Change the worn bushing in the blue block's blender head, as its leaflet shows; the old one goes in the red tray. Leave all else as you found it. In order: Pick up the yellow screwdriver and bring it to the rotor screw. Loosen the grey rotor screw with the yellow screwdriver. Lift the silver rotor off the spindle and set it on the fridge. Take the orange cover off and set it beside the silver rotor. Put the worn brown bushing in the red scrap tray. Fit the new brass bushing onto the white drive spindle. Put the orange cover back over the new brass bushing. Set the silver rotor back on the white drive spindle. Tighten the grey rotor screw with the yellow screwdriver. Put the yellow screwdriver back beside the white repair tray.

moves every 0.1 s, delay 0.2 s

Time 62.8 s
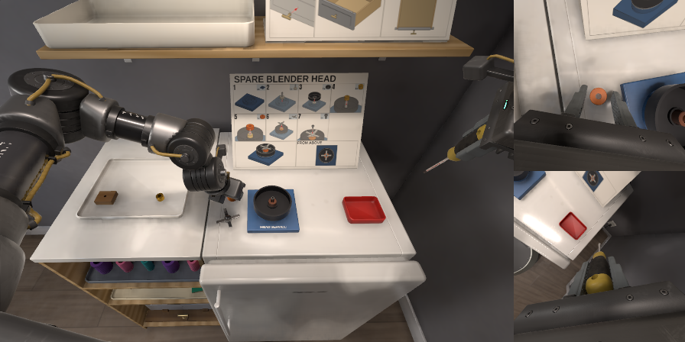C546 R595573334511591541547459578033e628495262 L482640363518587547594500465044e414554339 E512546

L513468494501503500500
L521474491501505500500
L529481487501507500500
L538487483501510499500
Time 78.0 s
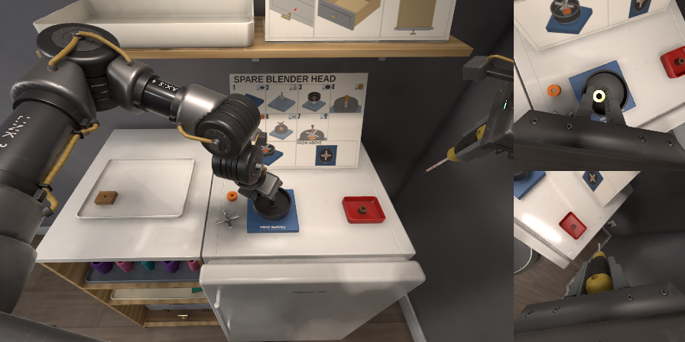C546 R595573334511591541547459578033e628495263 L509625350528587540582500443021e438542341 E512546

hold
hold
hold
L500501500
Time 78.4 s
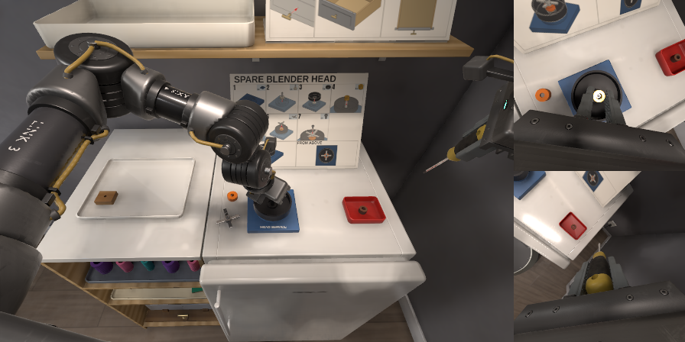C546 R595573334511591541547459578033e628495263 L511628349529587540582500442021e438544342 E512546

L500503500
L500503500
L500502500
L500502500
L500502500
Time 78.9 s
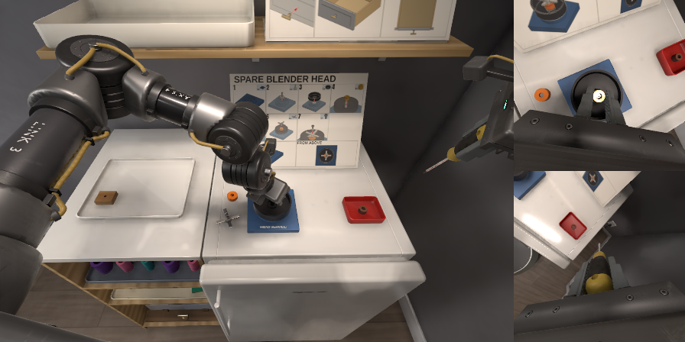C546 R595573334511591541547459578033e628495263 L511629349529587540582500442021e438545342 E512546

hold
hold
hold
L500503500
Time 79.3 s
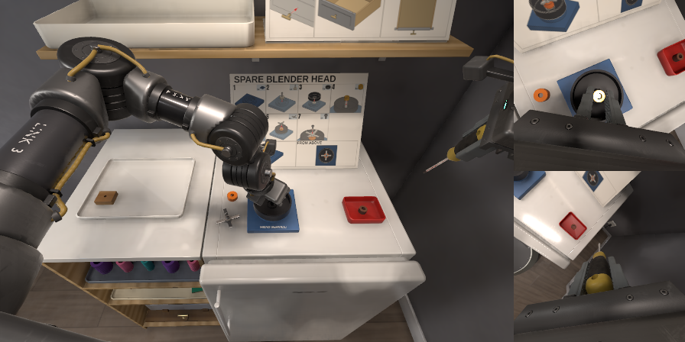C546 R595573334511591541547459578033e628495263 L511629349529587540582500442021e438545342 E512546

L500505500
L500508500
L500508499
L500509499
L500509500
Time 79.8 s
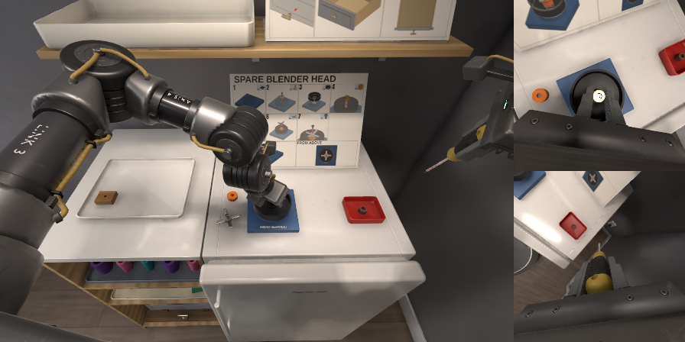C546 R595573334511591541547459578033e628495263 L511632350528587540582500442021e439548342 E512546

L499507500
L499505500
L499503500
L500504500
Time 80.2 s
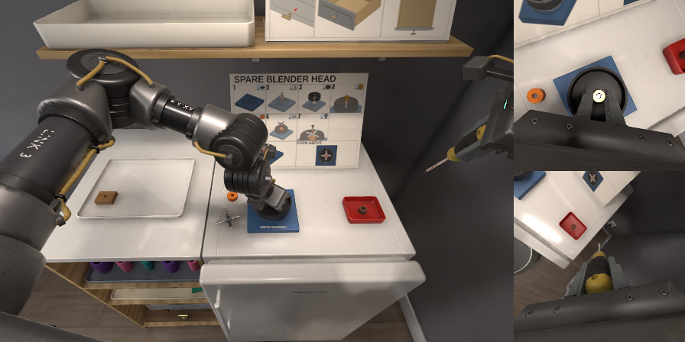C546 R595573334511591541547459578033e628495263 L511635349529587540582500442021e438550342 E512546

Le502498500
hold
hold
hold
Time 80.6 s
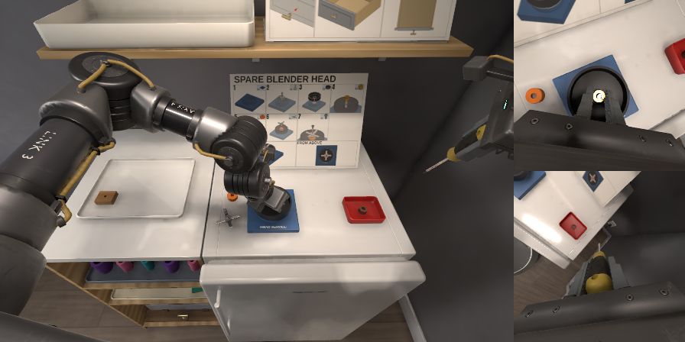C546 R595573334511591541547459578033e628495263 L511636350529587540582500442021e439550342 E512546

L500501499500500500523
hold
hold
hold
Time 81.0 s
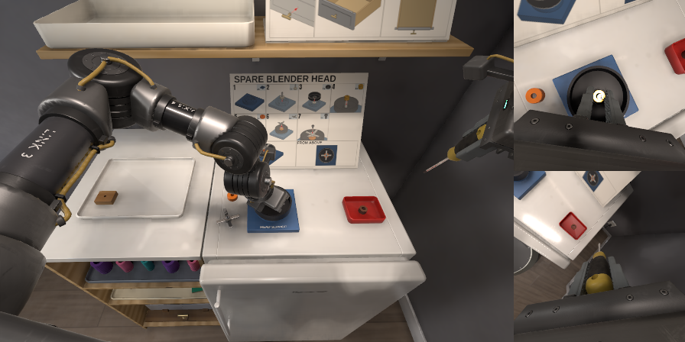C546 R595572334511591541547459578033e628495263 L511635349529587540582500442023e439550342 E512546

hold
L500500500
L500498500
L498489501
L496479502
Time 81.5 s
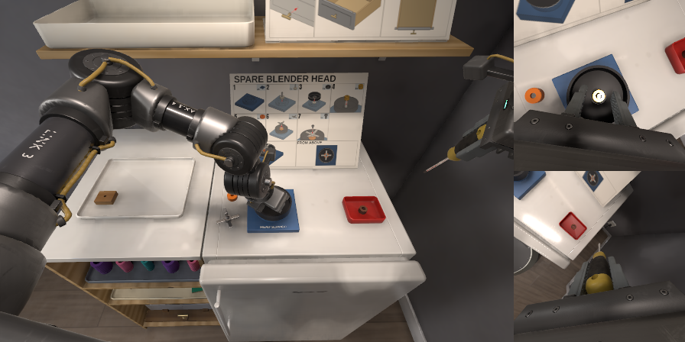C546 R595572334511591541547459578033e628495263 L511636349529587540582500442044e439550342 E512546

L489473505500497500500
L479474509500495500500
L466482516500491500500
L455492521500489500500
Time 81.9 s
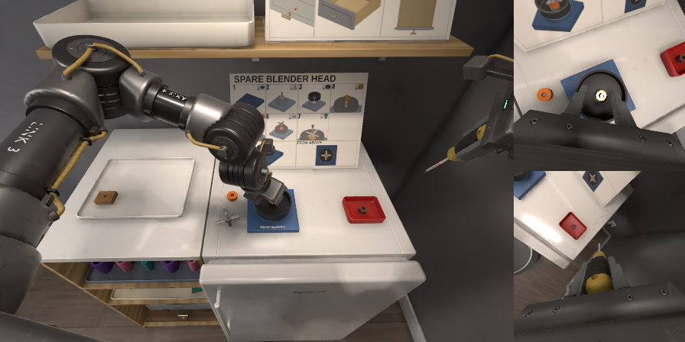C546 R595573334511591541547459578033e628495263 L507627351527587541584500445044e435543341 E512546

L452501523500488500500
L455507520500489500500
L466513515500491501500e474507496
L476518510500494501500e485509498
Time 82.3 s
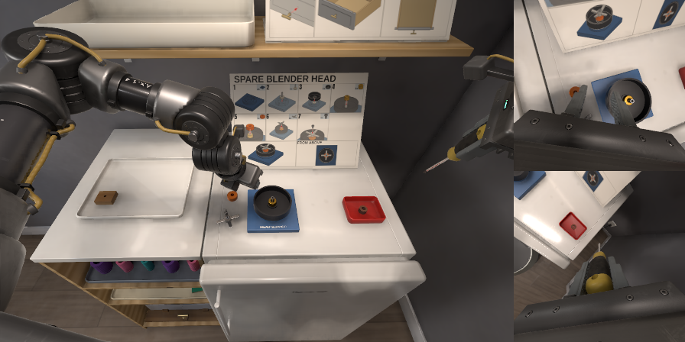C546 R595572334511591541547459578033e628495262 L490626359521587544591499458044e420542339 E512546

L486522507501496500500
L490525505501497500500
L494525503
L497522501
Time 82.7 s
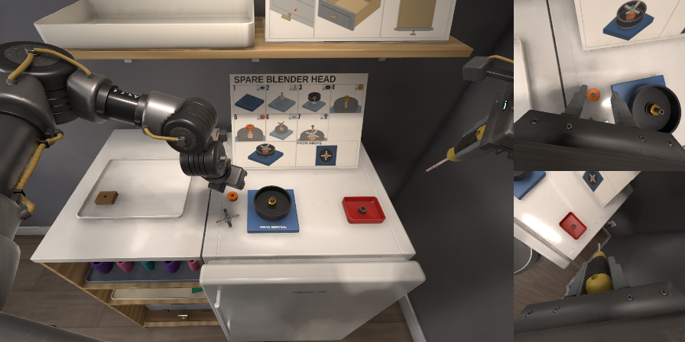C546 R595573334511591541547459578033e628495263 L482634363518587546593500464044e415548339 E512546

L500513500
L500505499
hold
hold
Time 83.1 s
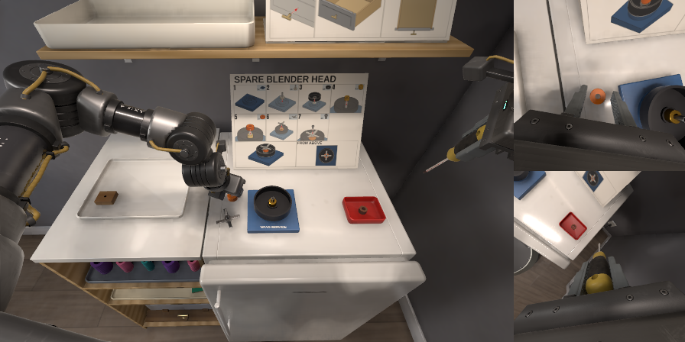C546 R595573334511591541547459578033e628495263 L482640363517587546594500465044e415553339 E512546

hold
L500506499
L499513498
L499516498
L499513500
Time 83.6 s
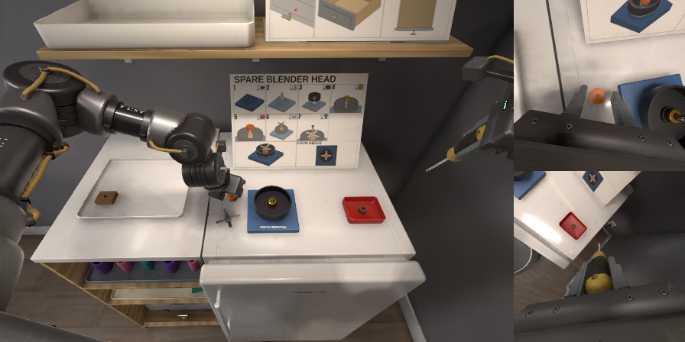C546 R595573334511591541547459578033e628495263 L482642363517587546594500465044e414555339 E512546

L500508500
hold
hold
hold
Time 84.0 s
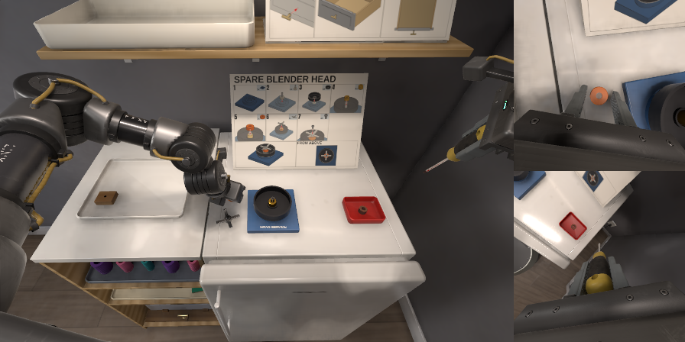C546 R595573334511591541547459578033e628495263 L481646362517587546594500465044e414558339 E512546

hold
L500500500500500500460
L500500500500500500460
L500500500500500500462
hold
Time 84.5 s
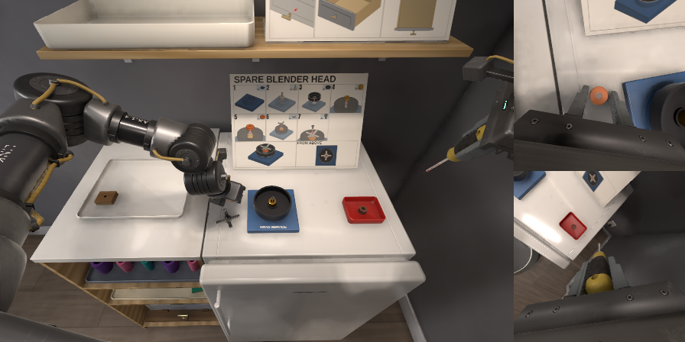C546 R595573334511591541547459578033e628495263 L481646362517587547594500465031e414558339 E512546

L500497500
L500487500
L500475500
L503465498500501500500
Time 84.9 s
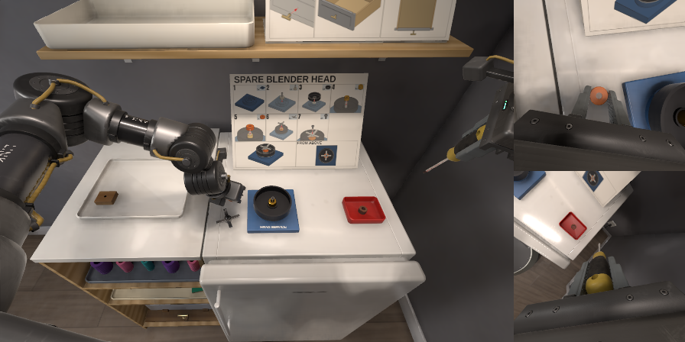C546 R595573334511591541547459578033e628495263 L481645362517587546594500465031e414557339 E512546

L507463496e508470501
L515466493500503500500e513469501
L523472490500506500500e519475502
L534481485500509500500
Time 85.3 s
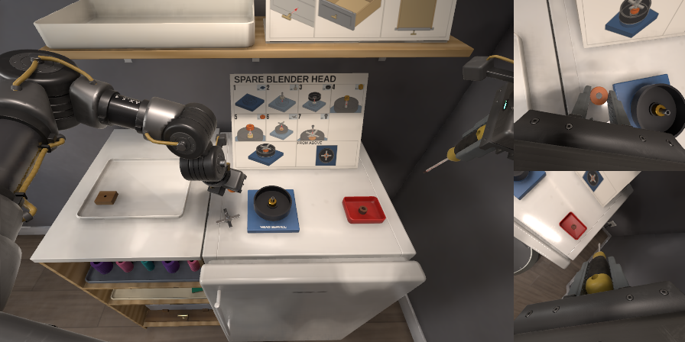C546 R595572334511591541547459578033e628495263 L484631361519587546593500463031e416545339 E512546

L542488481500511501500
L546495479500511501500
L547498479499511500500
L537504483499509499500
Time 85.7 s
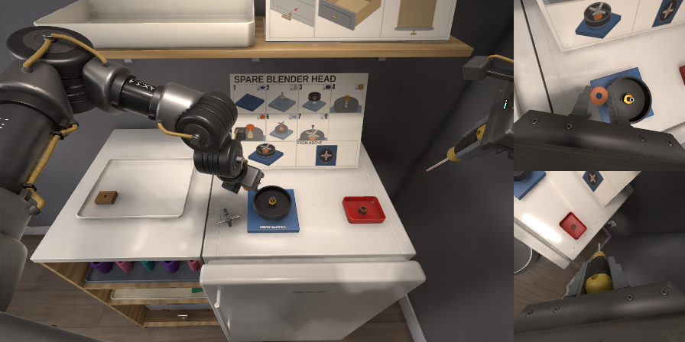C546 R595573334511591541547459578033e628495263 L500625354524587544587501451031e429541341 E512546

L525508488500507499500
L512511494
L505513497500502500500
L501510499
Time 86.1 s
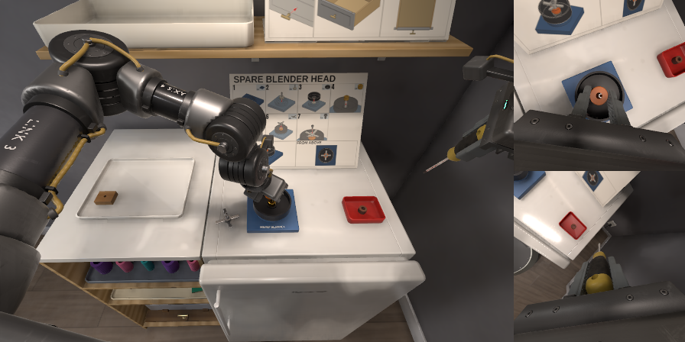C546 R595573334511591541547459578033e628495263 L511628349528587541582500443031e438544342 E512546

hold
hold
hold
hold
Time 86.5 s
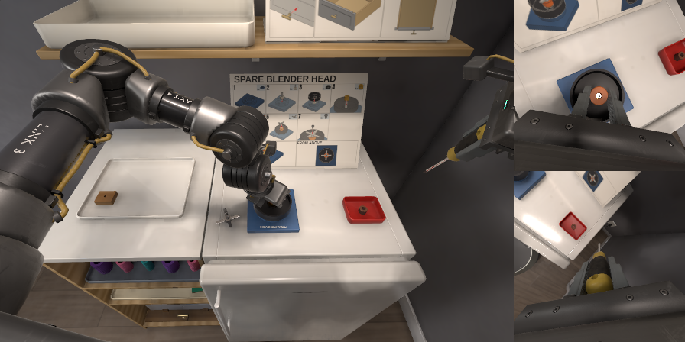C546 R595573334511591541547459578033e628495263 L511630349528587540581500442031e439546342 E512546

L500501500
L500502500
hold
L500502500
L500502500
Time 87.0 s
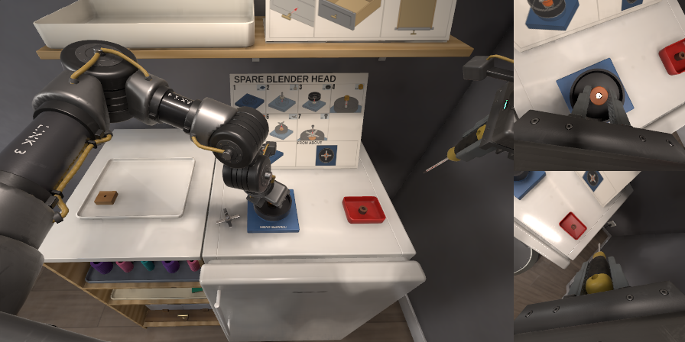C546 R595573334511591541547459578033e628495263 L511631349528587540581500442031e439547342 E512546

L500503500
hold
hold
hold
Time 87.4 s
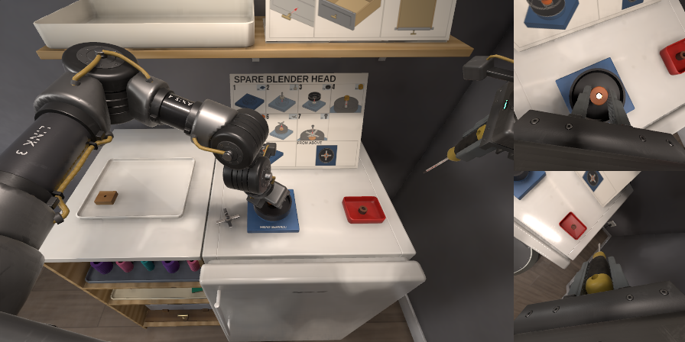C546 R595573334511591541547459578033e628495263 L511632349528587540581500442031e439548342 E512546

hold
L499502500
L499504500
L499506500
L500506500
L500506500
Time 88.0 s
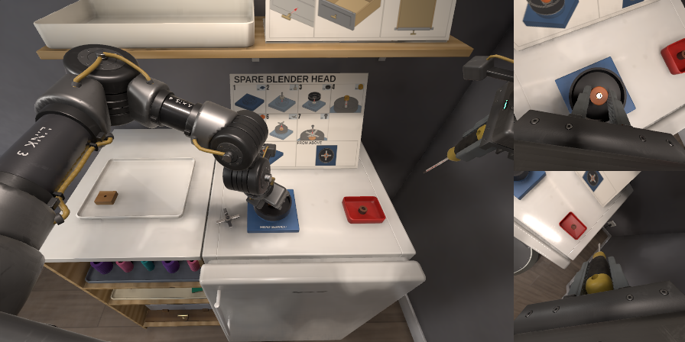C546 R595573334511591541547459578033e628495263 L511633349528587540581500442031e439549342 E512546

hold
hold
hold
hold
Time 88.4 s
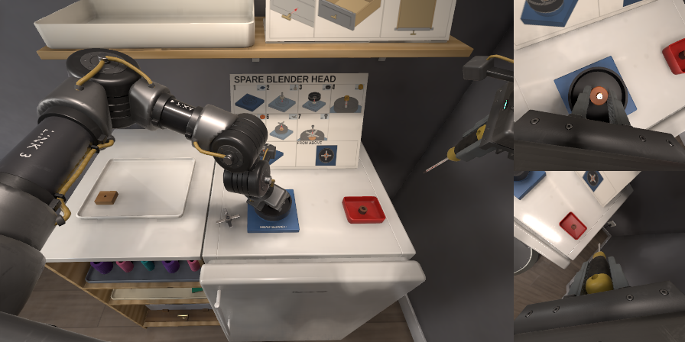C546 R595573334511591541547459578033e628495263 L511634350529587541581500442031e439550342 E512546

L500501499
L500500499
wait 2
L499500500
L499501500
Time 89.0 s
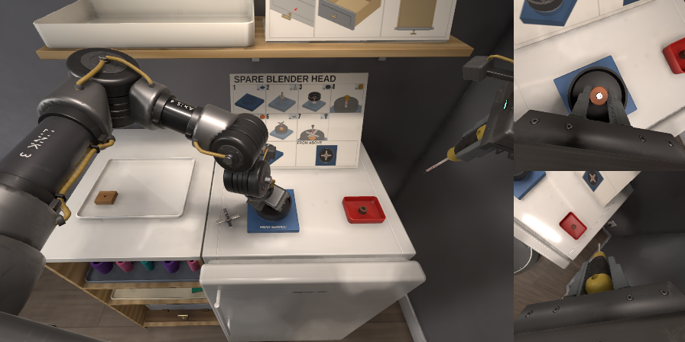C546 R595573334511591541547459578033e628495262 L511634349528587540581500442031e439549342 E512546

L500502500
L500502500
hold
hold
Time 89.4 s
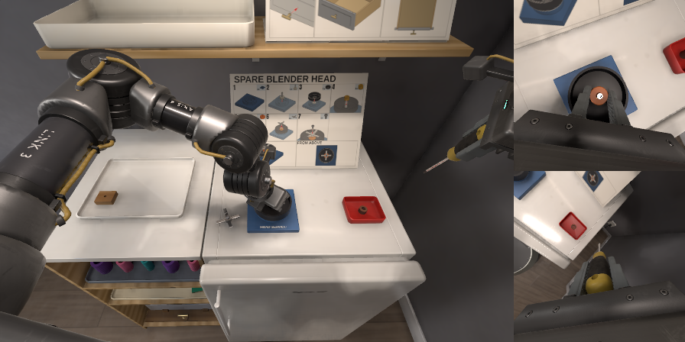C546 R595573334511591541547459578033e628495263 L511635349529587540581500442031e439550342 E512546

L500500500500500500513
hold
hold
hold
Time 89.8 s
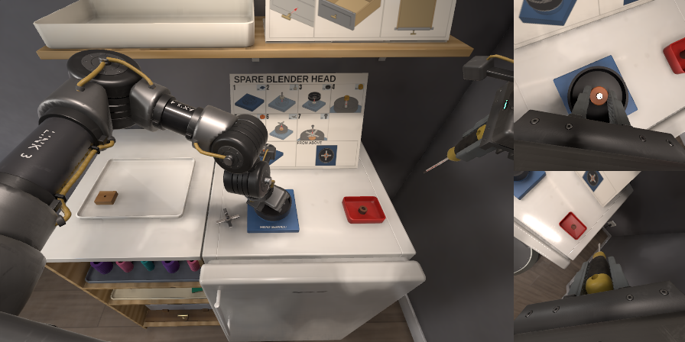C546 R595573334511591541547459578033e628495263 L511635349529587540581500442040e439550342 E512546

L499498499
L498490499e499487499
L495480499500499500500e499481499
L487476497500497500500e493476498
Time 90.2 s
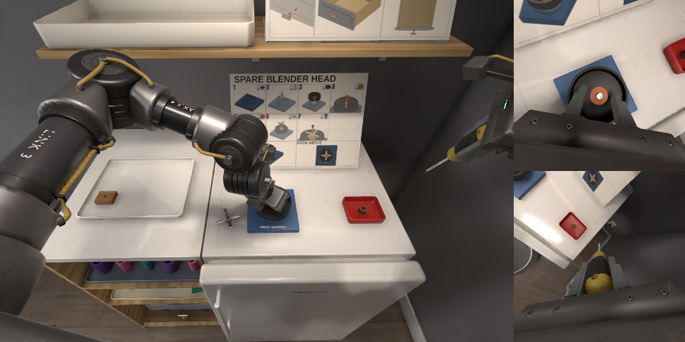C546 R595573334511591541547459578033e628495262 L511633349529587540581500442044e439548342 E512546

L477477495500495500500e484480498
L462486492499493500500e476483497
L453494491499492500500
L450502490499491501500
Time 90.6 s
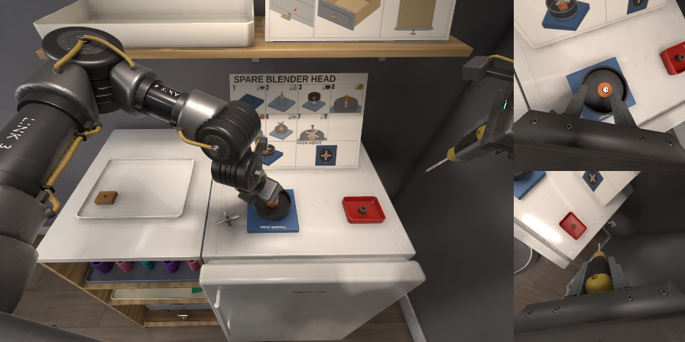C546 R594573334511591541547459578033e628495263 L502625347526587542585500447044e433541341 E512546

L455507491499491501500e476496497
L465513492499493501500e483501498
L476517495500495500500e486508499
L485522497
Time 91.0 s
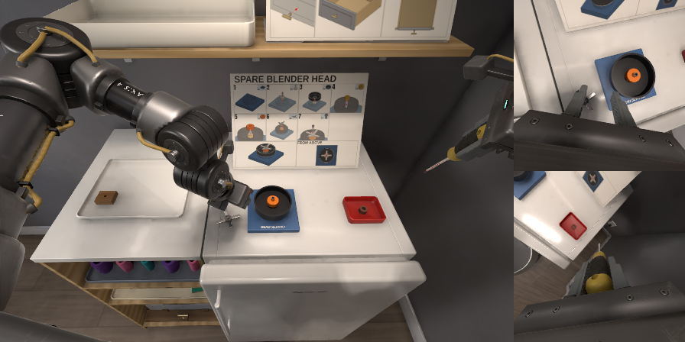C546 R595573334511591541547459578033e628495263 L485627344521588543590500457044e423539340 E512546

L490525498500498501500
L494524499
L497520499
L499512500
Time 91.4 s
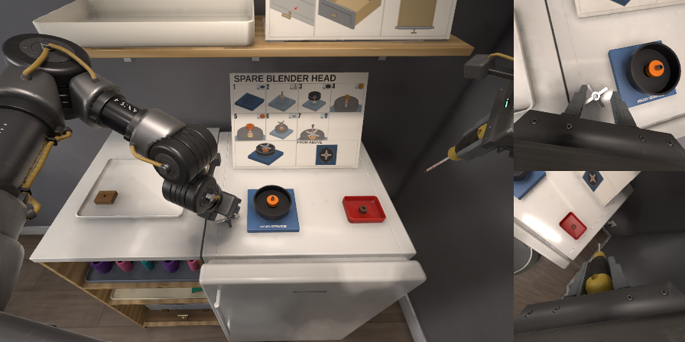C546 R595572334511591541547459578033e628495262 L480636342519588544591500460044e421546340 E512546

L500505499
hold
hold
hold
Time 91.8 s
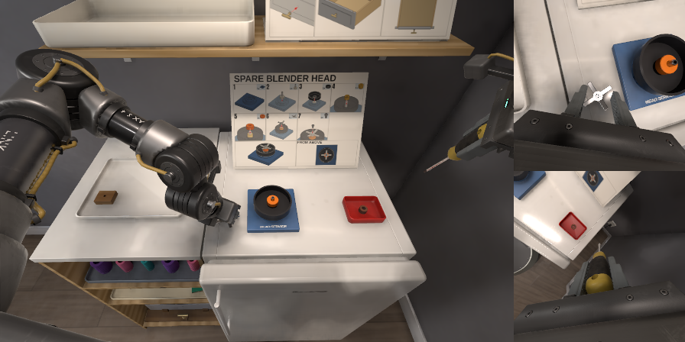C546 R595572334511591541547459578033e628495262 L480639342519588544592500460044e420550340 E512546

L500505500
L500511500
L499514499
L499512499
L500507500
